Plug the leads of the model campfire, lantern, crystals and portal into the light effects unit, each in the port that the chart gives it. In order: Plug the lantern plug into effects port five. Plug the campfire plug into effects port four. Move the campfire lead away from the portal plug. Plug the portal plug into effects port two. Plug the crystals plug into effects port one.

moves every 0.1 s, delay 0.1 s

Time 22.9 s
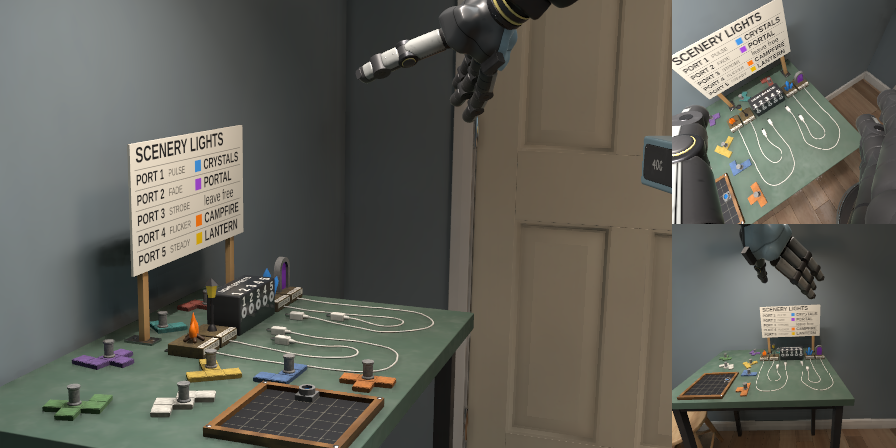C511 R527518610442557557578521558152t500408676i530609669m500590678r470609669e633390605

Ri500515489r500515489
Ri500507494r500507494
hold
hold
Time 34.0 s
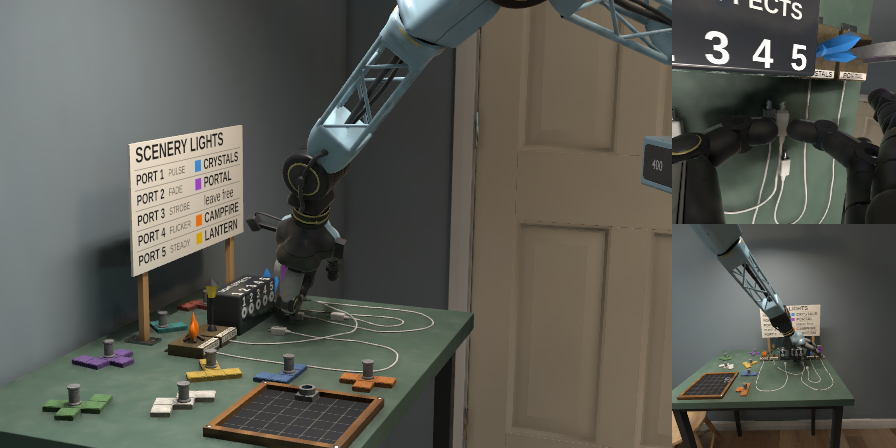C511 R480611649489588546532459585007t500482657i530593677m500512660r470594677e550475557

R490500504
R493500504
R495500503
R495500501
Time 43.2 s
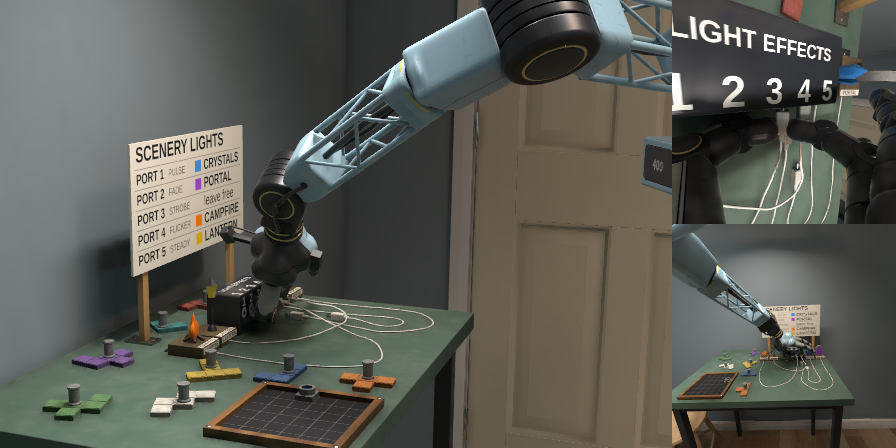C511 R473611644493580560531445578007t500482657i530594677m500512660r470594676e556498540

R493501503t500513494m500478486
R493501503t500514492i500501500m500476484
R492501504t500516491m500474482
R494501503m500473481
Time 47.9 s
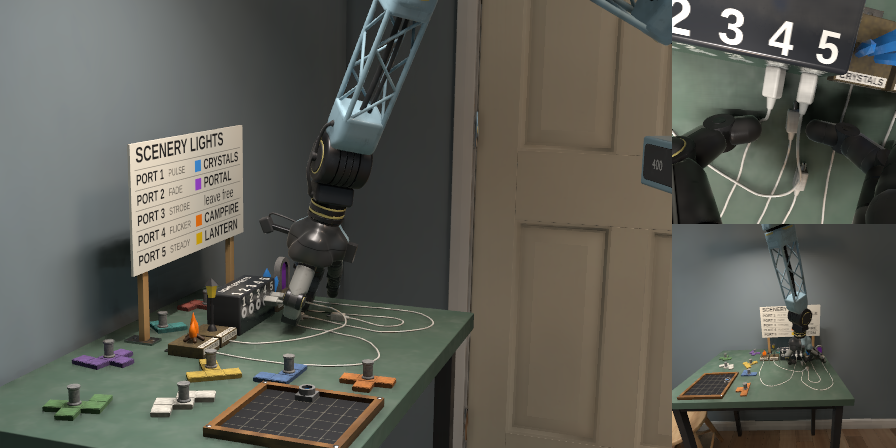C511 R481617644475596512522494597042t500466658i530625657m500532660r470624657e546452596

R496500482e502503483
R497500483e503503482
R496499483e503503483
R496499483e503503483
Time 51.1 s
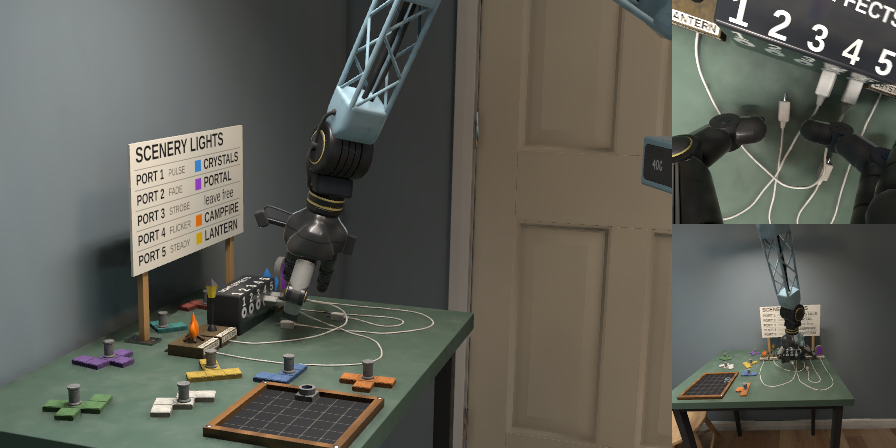C511 R479613632474596509513494599029t500472658i530625657m500525660r470624657e549449590

R497508499t500503500
R500512502500501500500t500503500
R501512503t500502499i500499501m500494498r500498502
R501510504t500500499i500500499m500499500r500501500
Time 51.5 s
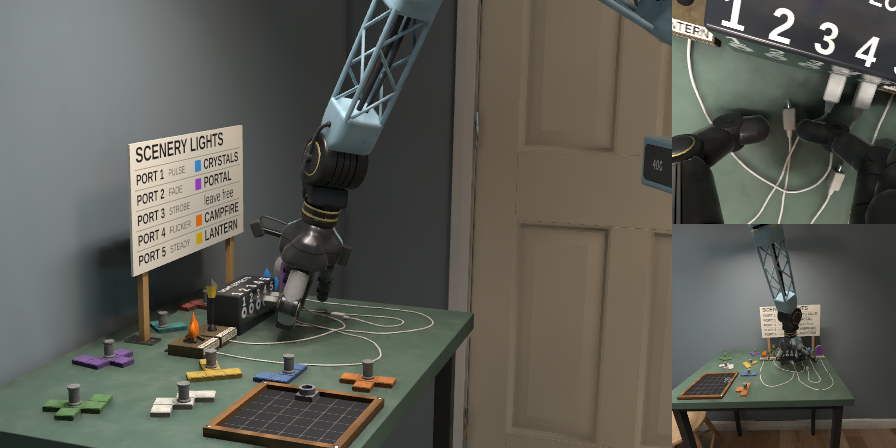C511 R479616632475596511516493598024t500474658i530625657m500522660r470624657e548452588

R500507503t500501499i500499500m500498499
R500504501t500501500i500501499m500503501
R500503501t500501501
Rt500501502i500503497m500503502
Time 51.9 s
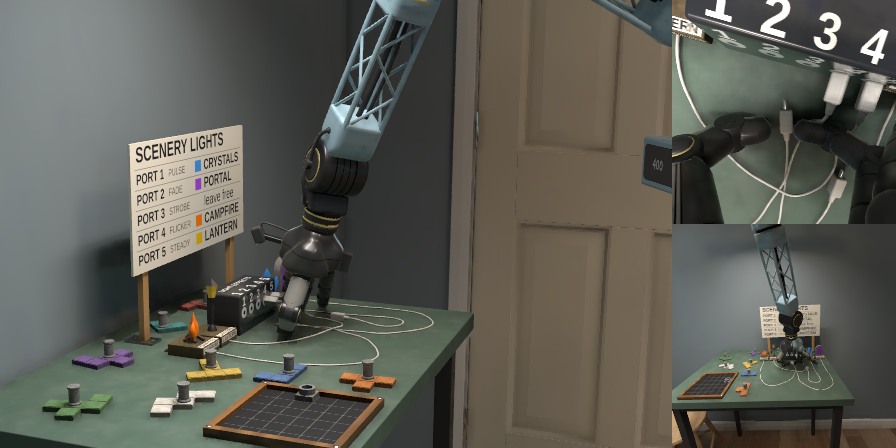C511 R479618633474596510516494599021t500476656i530621661m500520659r470625657e546453591

Ri500504496
hold
Rt500501502i500504496m500499501
Rt500504501m500495500
hold
Rm500495500
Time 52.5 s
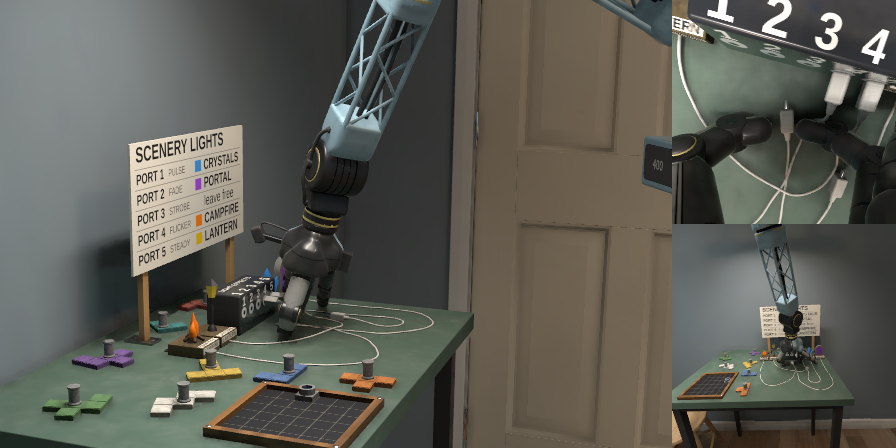C511 R479618633474596510516494599018t500478657i530620661m500520660r470625657e546453591

Rt500503501m500495500
Rm500495500
Rt500503501m500495500
Rt500498501m500499500
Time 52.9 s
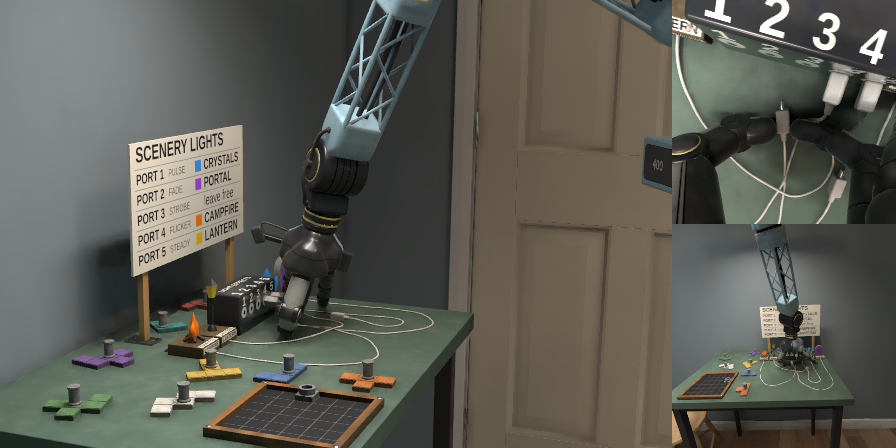C511 R479618633474596510516494599011t500481657i530620661m500516660r470625657e546453591

Rt500505497i500503498m500489494r500497503
Rt500512493i500499501m500479487r500493506
R500501500t500517490i500495504m500473481r500493506
R501493499i500491507m500474483r500492506
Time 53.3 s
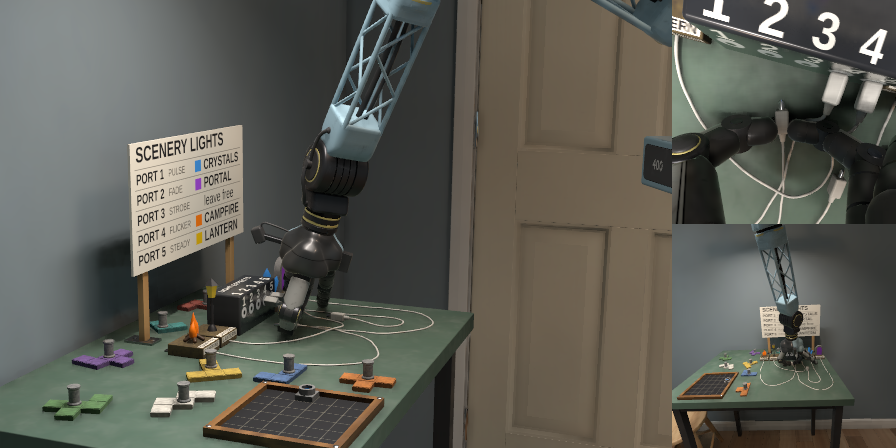C511 R479619633474596510516494599007t500482656i530621661m500513658r470621660e546454591

R500485497i500491507r500492506
R500478496502501500500t500513493i500492506m500478487r500492506
R501478494504503498500t500510496i500492505m500483491r500492505
R500486492508504497500t500508497m500486493r500492505e513513444
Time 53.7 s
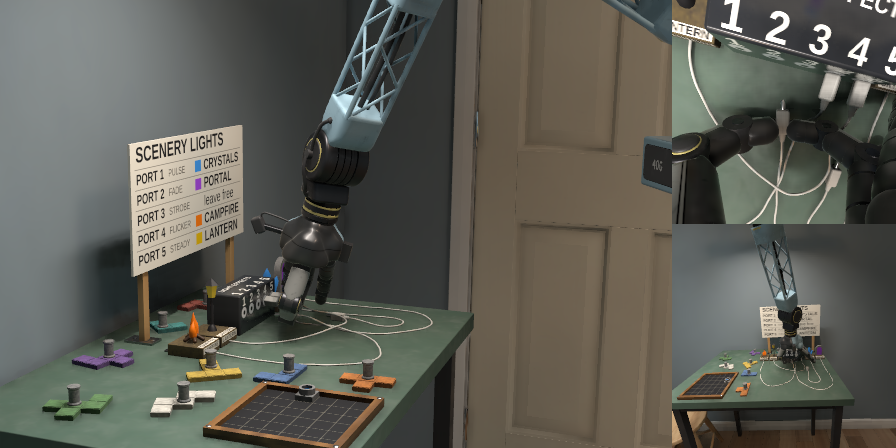C511 R479612632475596512517492598006t500483656i530611669m500512659r470612667e551451581

R499495492511506497500t500510495i500498501m500483490r500492505e511527438
R499500493512507496500t500512493i500496502m500480487r500492505e511537436
R498501493513507496500t500514492i500495503m500477485r500492505
R499502494513506496500t500516491m500475483r500494503
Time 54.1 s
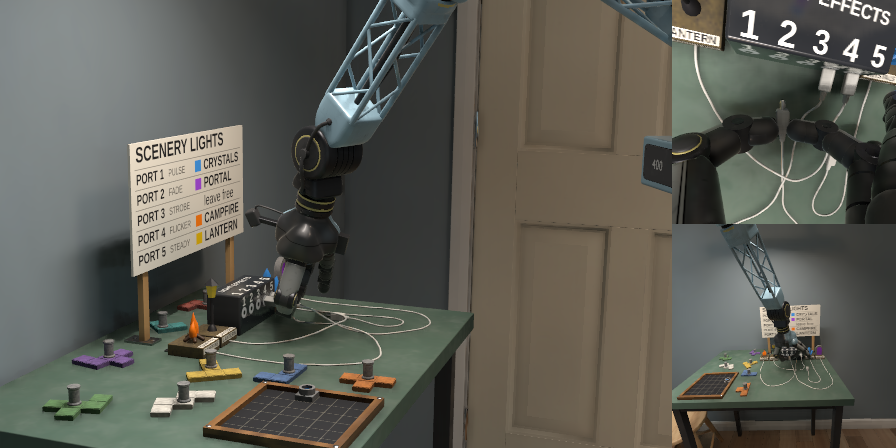C511 R479609630481595526524479595007t500483657i530606671m500513659r470604672e554460562

R499502493512506497500i500496502m500474482r500497501
R499501495510505498500i500498501
R499501497507503498500r500498501
Ri500499500r500497501
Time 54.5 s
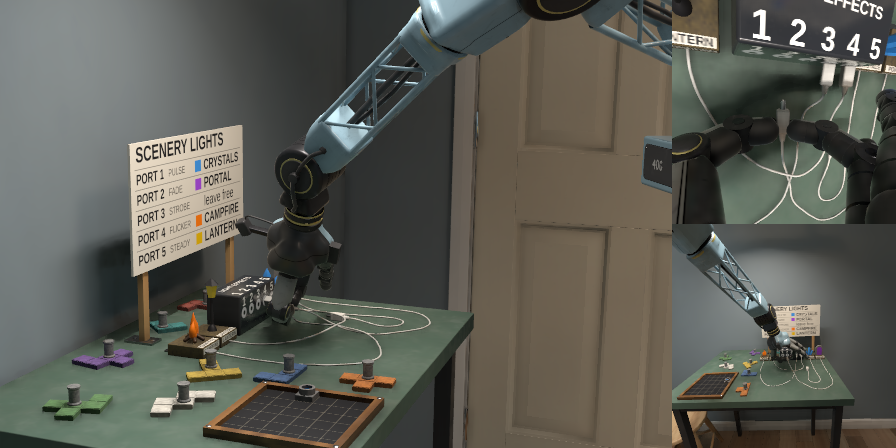C511 R479610628488590543531463588006t500483657i530600675m500513659r470598675e560479541

hold
R501500500501500500500t500513493i500498501m500477486r500497501
Rt500510495i500494502m500482490r500494502
Rt500507497m500487494
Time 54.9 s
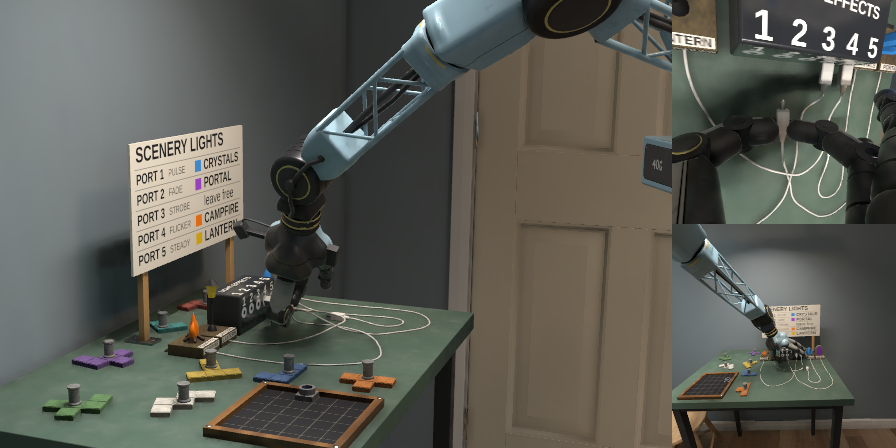C511 R479610627489588546531459586006t500483657i530598675m500513659r470594676e561483537

R499500501i500496501m500487493r500498501
R493502503500501501500r500502499
R486504505500502501500
R484504506500502501500
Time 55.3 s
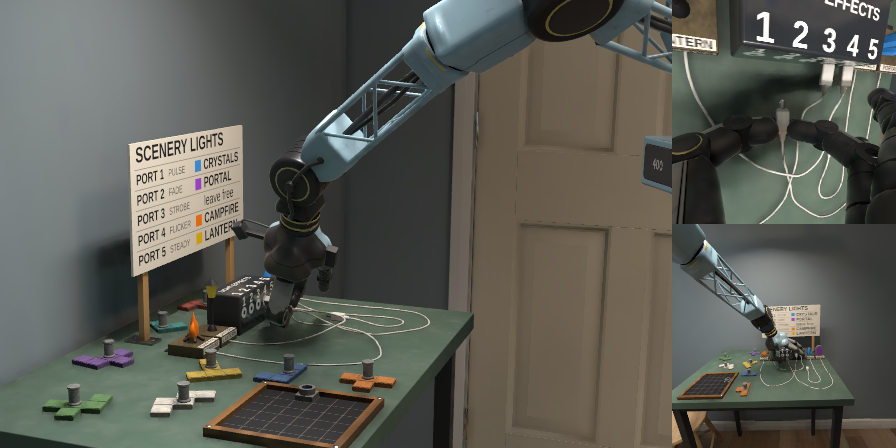C511 R477610628489588546532459585007t500482657i530593677m500513660r470592677e560486538

R486502506
R488500504i500501500r500502500
R489500504
R491500504t500508496m500486492r500501500
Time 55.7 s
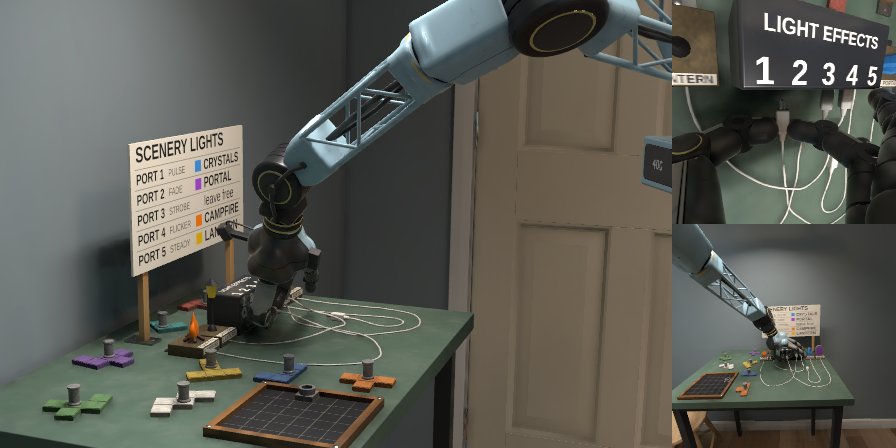C511 R471611630489588546534459585007t500482657i530595676m500513660r470594677e557489541

R493501503t500510495m500483490
R495501502t500512494i500498501m500480488
R495501502t500513493m500478486
R494502503t500515492m500476484
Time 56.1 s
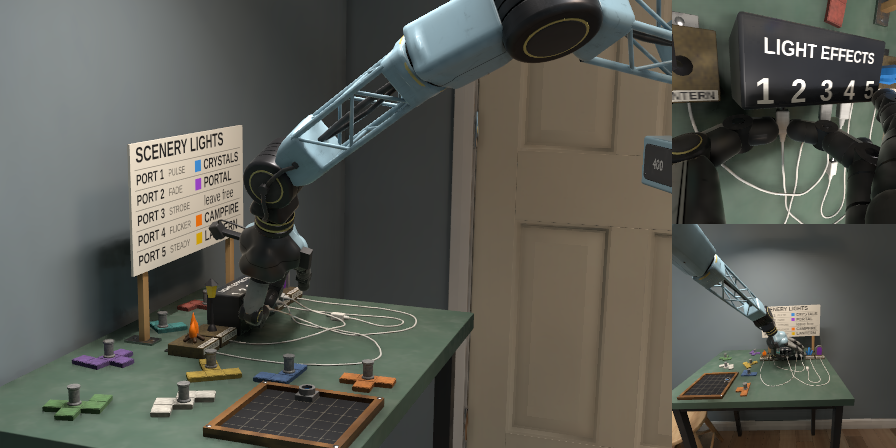C511 R469611631489588547534459585006t500483657i530597675m500513660r470594677e556490542

R493502503t500516490m500473481
R492502504m500474482
R492502504
R494502503
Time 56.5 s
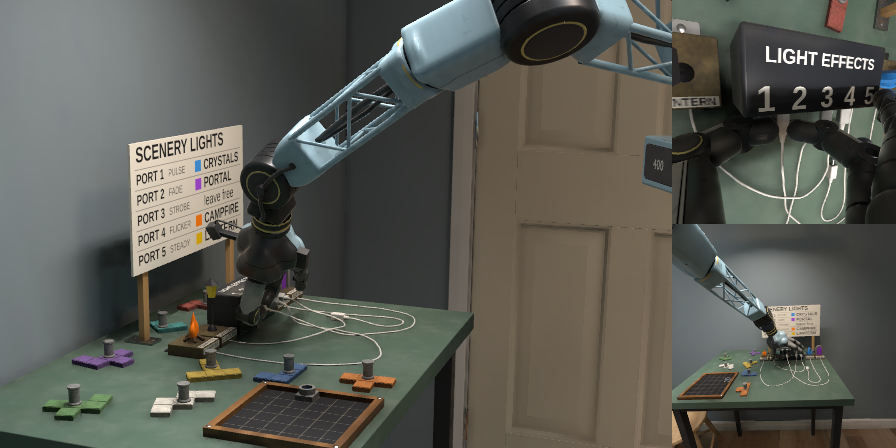C511 R467611631489588547534459585006t500483657i530598675m500513659r470594677e555491542

R495501503
hold
hold
R498501502
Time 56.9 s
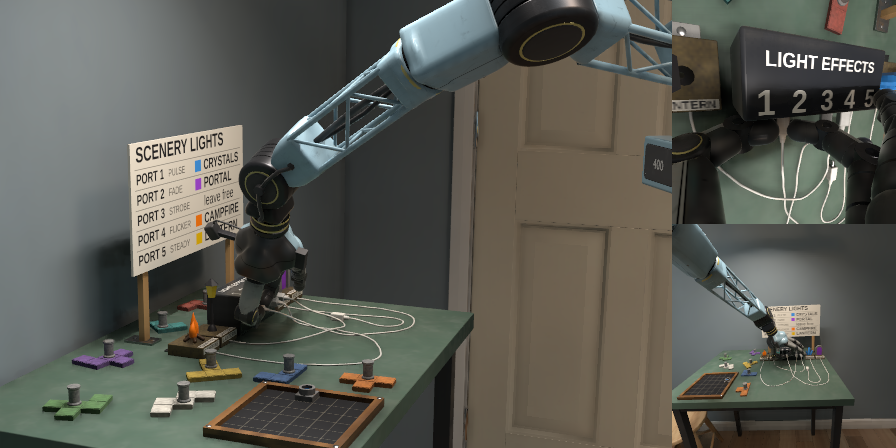C511 R467611631489588547534459585006t500483657i530598675m500513659r470594677e555491542

R500500501
R500500500
hold
R500500501
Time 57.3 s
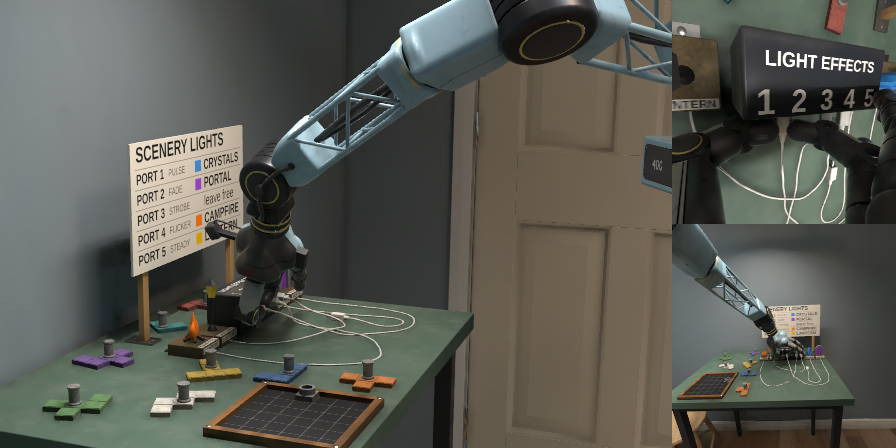C511 R467611631489588547534459585006t500483657i530598675m500513659r470594677e555491542

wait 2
Rt500512493i500498501m500479487
R499500501t500504498i500499500m500492497
Rt500499500i500499500m500499500
Ri500500501m500501500
Rt500499500i500500501
R499498500i500499500
R500491497499500500500t500497500i500500499m500502500
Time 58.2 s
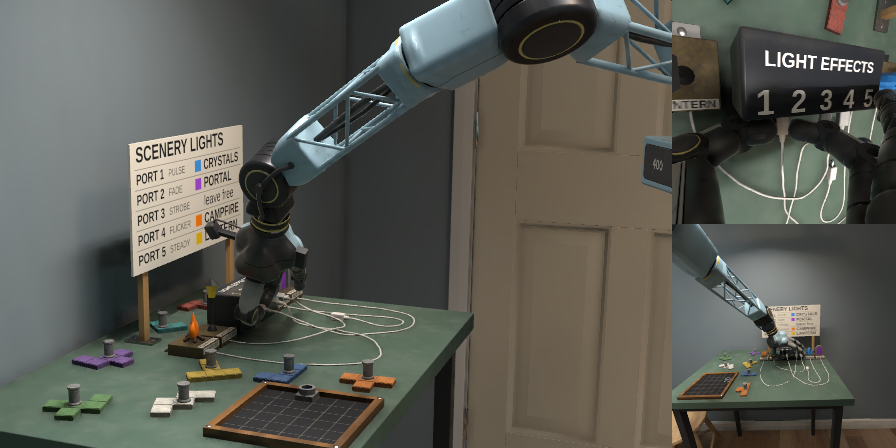C511 R467611631489588546534459585010t500481657i530599675m500515660r470594677e555490543

R504485494497500501500t500493500i500509495m500508499r500510495
R517486498494500502500i500518489m500508500r500519490
R529490505492501503500t500497500i500519488m500505500r500520489
R537496513491501503500t500500501i500515489r500516489
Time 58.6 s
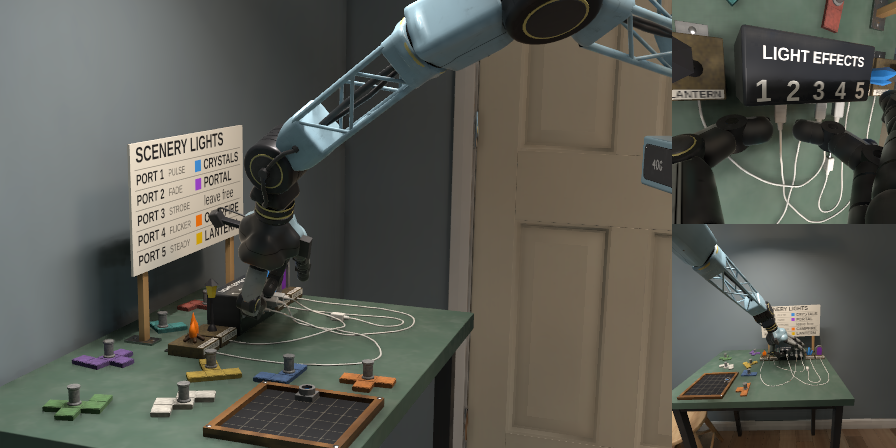C511 R471606630487590541535465587022t500475657i530609669m500521660r470607670e557477545

R541501516490501503500i500510492r500509493e498448536
R542504516490500503500i500507494r500505496e498456535
R541504516491500503500e498462537
R539503515491501503500r500505496e497465541
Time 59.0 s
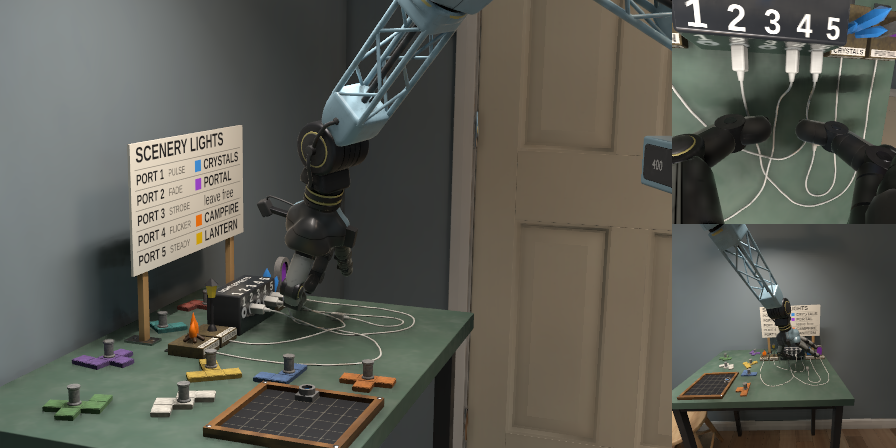C511 R487606636483594530537478590022t500476658i530621659m500521660r470616665e557461556

R536503515491501502500i500502499r500505496e497469542
R531502513493500502500r500505495e497475539
R523502509495500501500e498483530
R514501505496500501500r500504496e499491518
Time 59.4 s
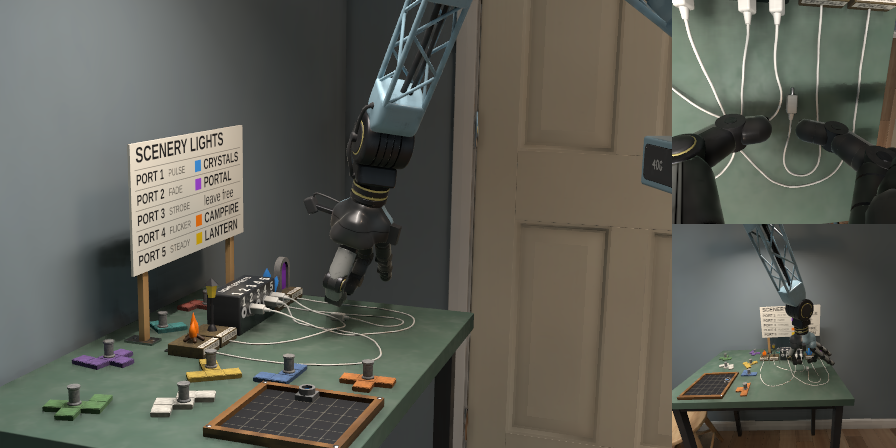C511 R503607642479596518538491592022t500476658i530625657m500521660r470621660e556445577

R506501502498500500500r500503497e500496507
Rr500503497
hold
Rr500503497
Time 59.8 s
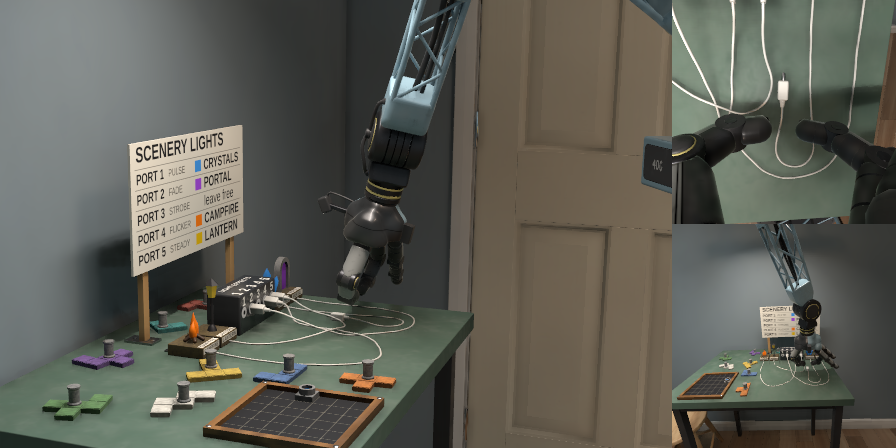C511 R506608643478596516538494592022t500476658i530624657m500521660r470619662e555444579

R497503503r500503497
R491507507500502500500r500503497
R487512509r500503497
R487515508500502500500
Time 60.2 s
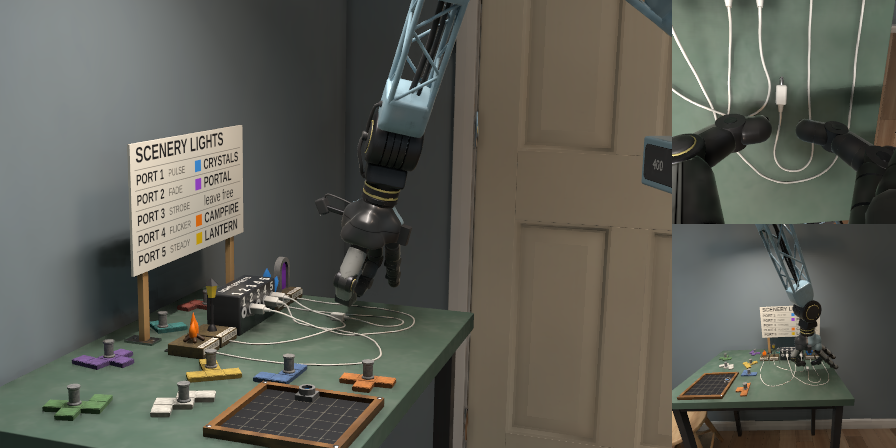C511 R503610645479596516540494592022t500476658i530624657m500521660r470617664e552448580

R491517506
R495515503
R500511505r500506495
R504504510
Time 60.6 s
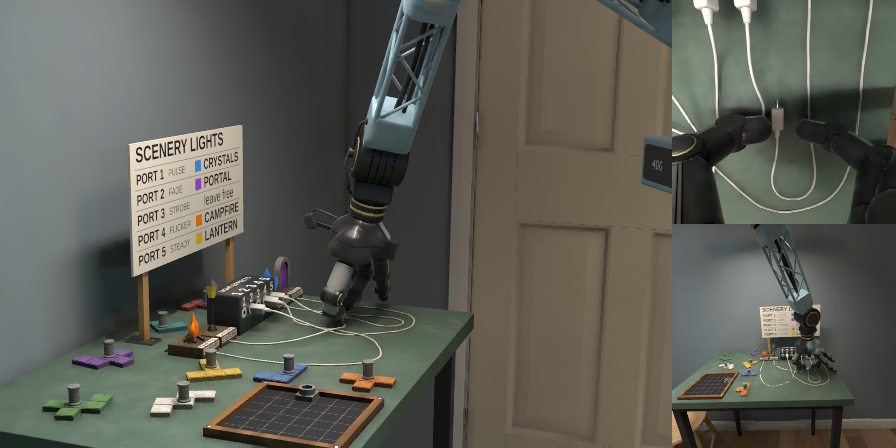C511 R500617647479597516541494591022t500476658i530624657m500521660r470616665e548454582

R507500514
R508499516r500505496
R507500515r500505496
R507501514r500505496
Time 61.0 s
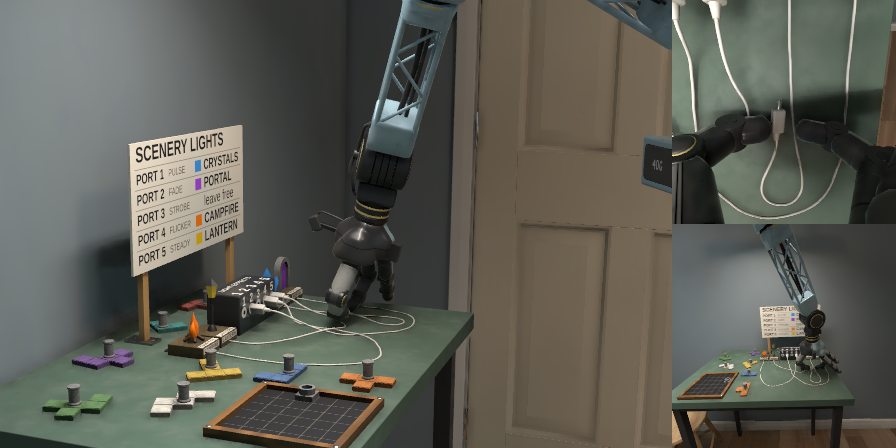C511 R502617652479596516541494591022t500476658i530624657m500521660r470619662e547454585

R505498510r500504496
R501494502
R496492492
R492493483
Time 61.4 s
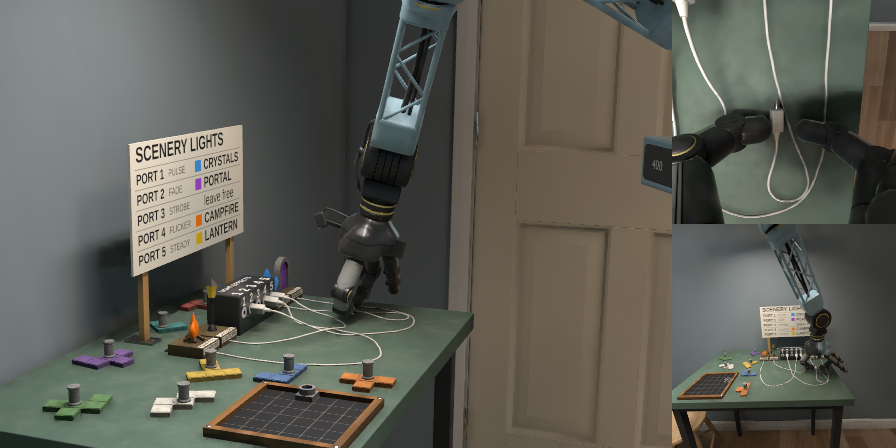C511 R504616656479596516541494591022t500476658i530624657m500521660r470624658e548453586

R491495480
R491495481
R494492487
R498488495
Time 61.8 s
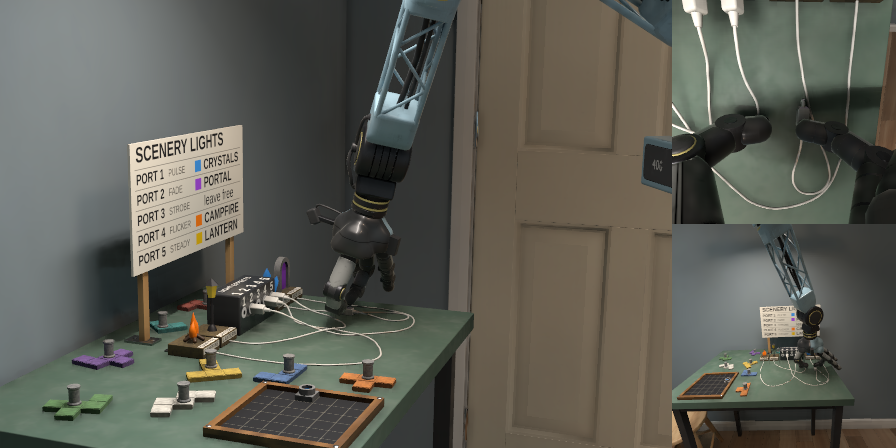C511 R500613648479596516541494591022t500476658i530624657m500521660r470624657e551451582

R503488502500503500500
R507493506500507500500
R510498507500510500500
R511499507500510500500
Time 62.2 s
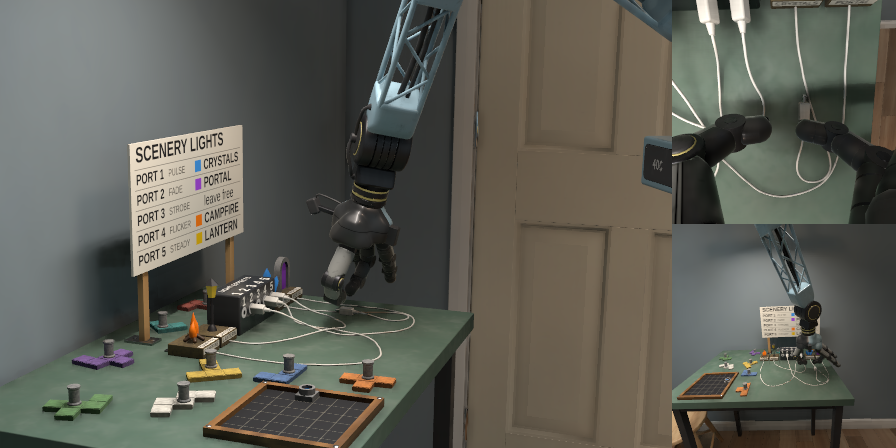C511 R502609649480596518547494588022t500476658i530624657m500521660r470624657e552448580

R510499506500510500500
R509499506500509499500
R507500504500506499500
R503500502
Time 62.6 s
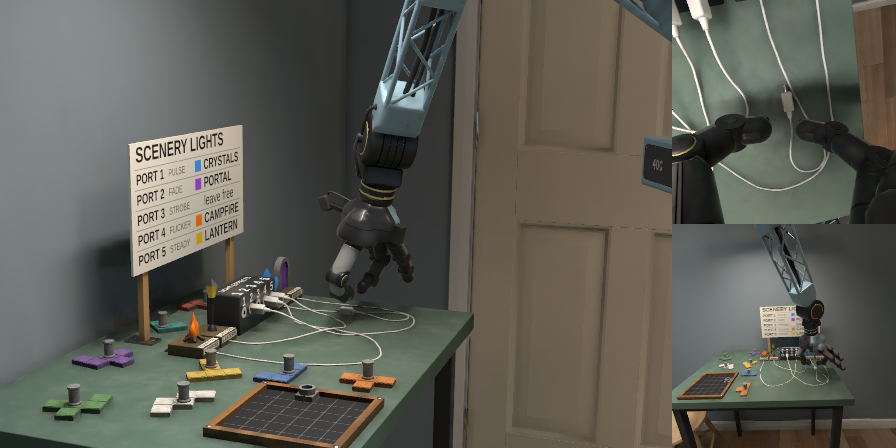C511 R506609651483596520558494581022t500476658i530624657m500521660r470624657e553449579

hold
hold
hold
R499502501500496500500
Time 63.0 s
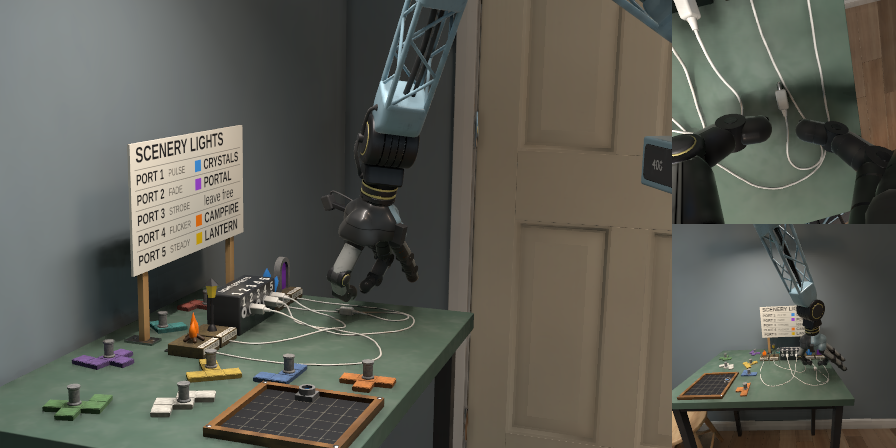C511 R507609652484596520560493580022t500476658i530624657m500521660r470624657e553449578

R497504503500493500500
R495506505500491500500
R495507505500489501500
R495508504500488501500
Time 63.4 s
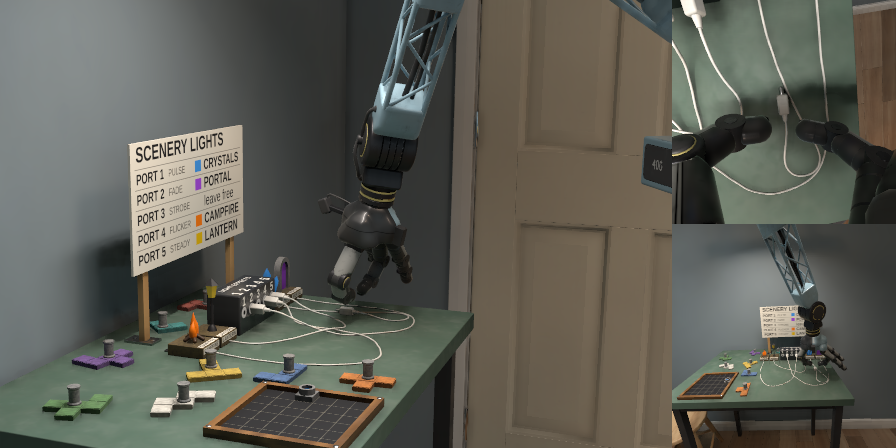C511 R505611653481596519551493586022t500476658i530624657m500521660r470624657e550449585

R495508505500490500500
R496511502500493500500
R498513501
R500512501500499500500
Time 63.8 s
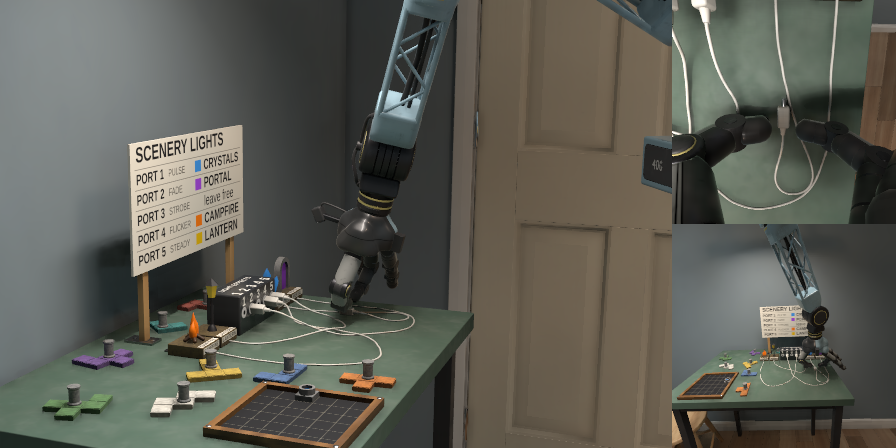C511 R503616654479596516539493592022t500476658i530624657m500521660r470624657e547453587

R500510500
R500506500
hold
hold
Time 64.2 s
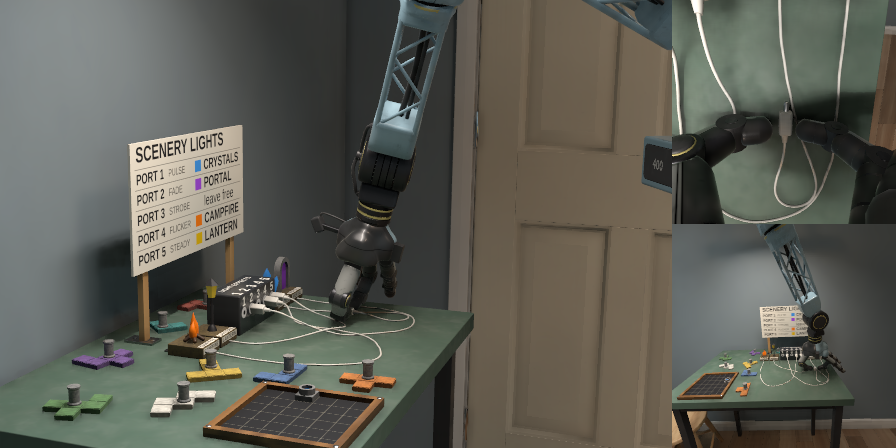C511 R503618654479596516539494592021t500477657i530624657m500521660r470624657e546455587

Rt500502501m500497500
Rt500504501m500496500
hold
Rm500496501
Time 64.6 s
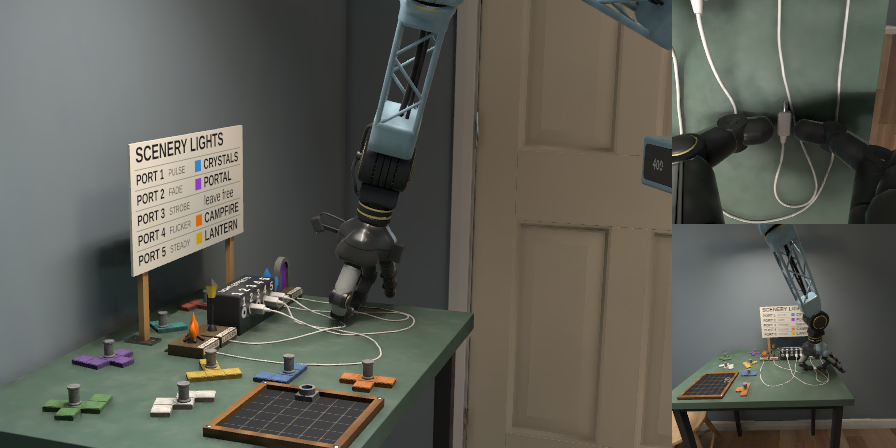C511 R503618654479596516539494592016t500479657i530624657m500519659r470624657e546455587

Rt500502501m500496501
R501503500t500502501m500496500
Rt500503501m500495500
Rt500503501m500495500
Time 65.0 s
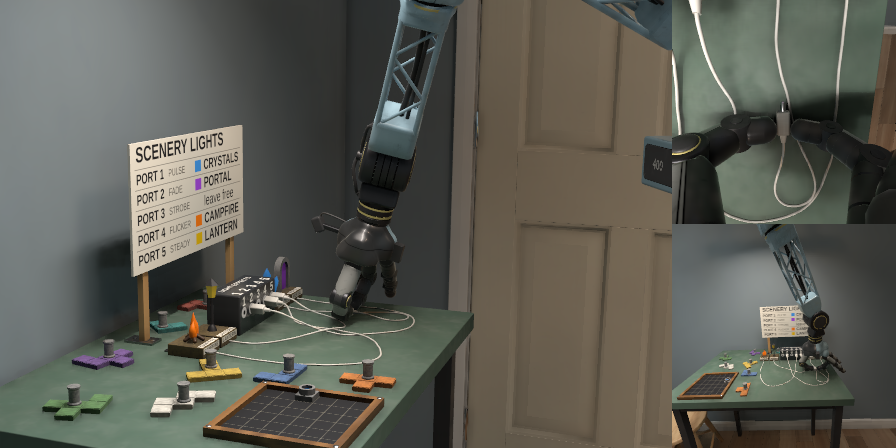C511 R503618654479596516539494592010t500482657i530624657m500516660r470624657e546455587

Rt500499501m500499500
Rt500505497i500497503m500489494r500497503
Rt500512493i500493506m500479487r500493506
Rt500517490i500493506m500473482r500493506
R500497500i500492506r500492506
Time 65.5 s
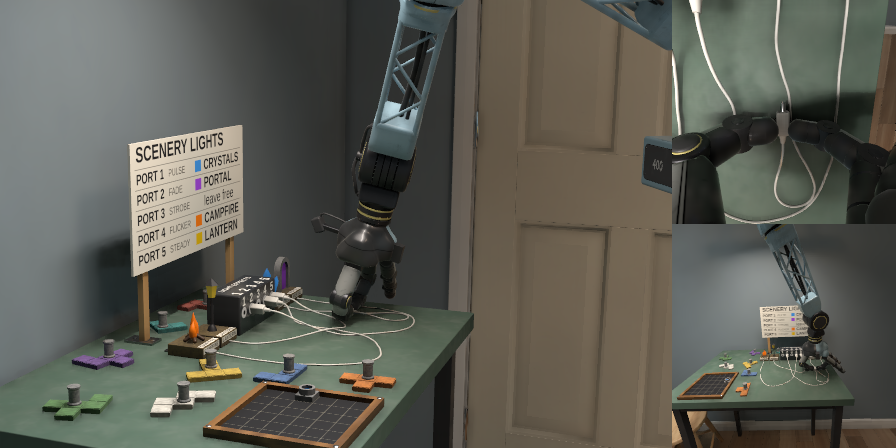C511 R503619654479596516539494592007t500483656i530620661m500513658r470621660e546455587

R499487498t500516492i500492506m500475484r500492506
R497475495t500514492i500492506m500476485r500492506
R495467493501500500500t500511494i500492505m500481489r500492505
R491471489503500499500t500508497i500492505m500486493r500492505
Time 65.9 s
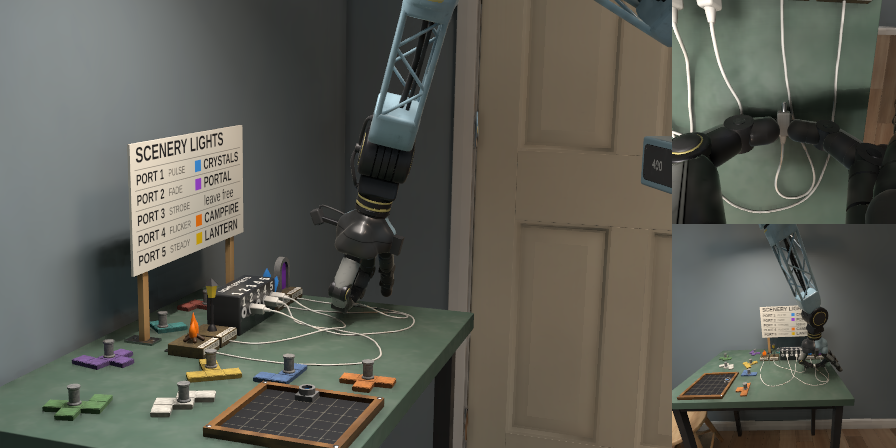C511 R502611653479596516538493592006t500484656i530611668m500513659r470611667e551447586

R486482482505499498500t500507497i500492505r500492505
R483490478507499497500t500509495i500492505m500484491r500492505
R482494477508500496500t500512493m500480488r500492505
R481498475509500496500t500514492i500497501m500477486r500495503
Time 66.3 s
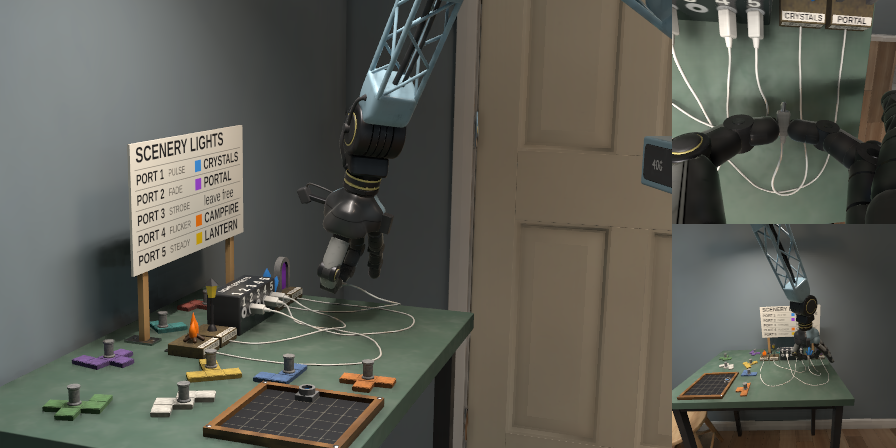C511 R496604645481595523537485592007t500483657i530602674m500513659r470602673e556452566

R480500474510499496500t500515491m500475484
R480501474510499496500t500516491m500474483
R480503474511499496500i500497501r500500499
R479506473512499496500i500496502
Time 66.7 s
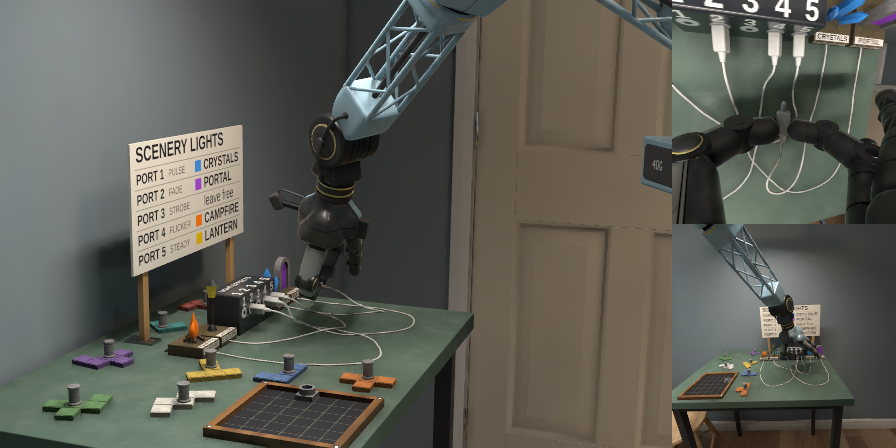C511 R489603636487593535536472589006t500483657i530600674m500513659r470598675e560467547

R480508473512499496500
R482511476512498495500i500497501r500497501
R484513480512498495500
R488513484510499496500
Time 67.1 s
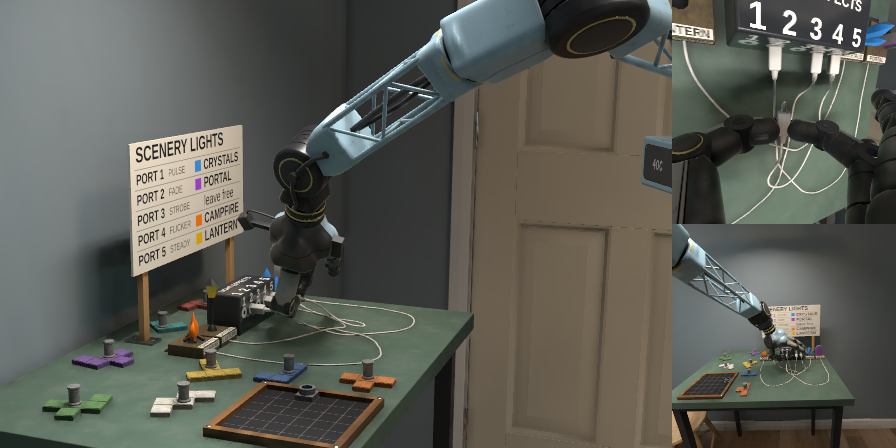C511 R480607624493585552531452582006t500484657i530595676m500513659r470597675e568498527

R491509489507499498500t500514492i500499500m500476485r500498501
R496504495t500511494i500497501m500481489r500496502
R499501499501500500500t500507496i500495502m500486493r500494503
Rt500506497i500498501m500488494r500497501
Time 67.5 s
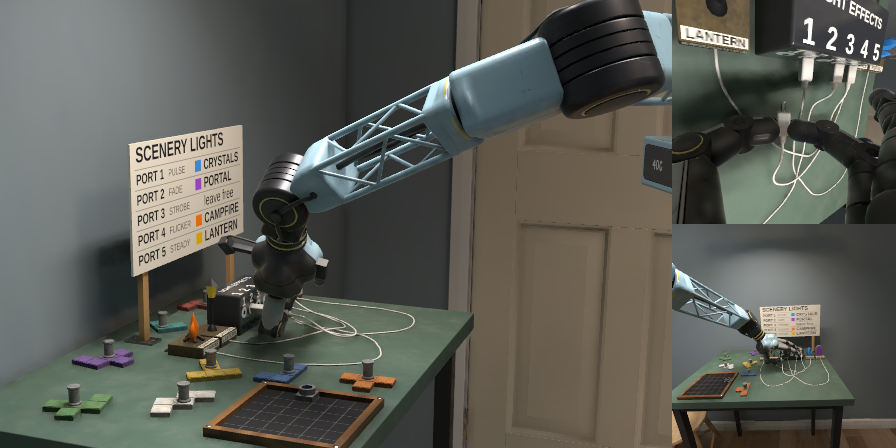C511 R477610620495580559528444578006t500484657i530593676m500513659r470594676e570506524

Ri500501500r500500499
R498501502m500488493r500503499
R492503505
R485504508500501501500
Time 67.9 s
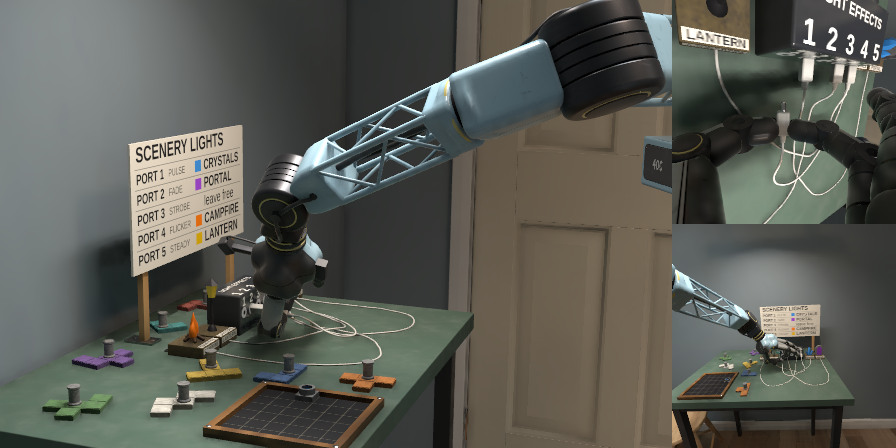C511 R476610621495580560529444578007t500483657i530593677m500513660r470593677e568508525

R483503508t500507496i500501499r500501500
R486502506
R488500505
R489500505
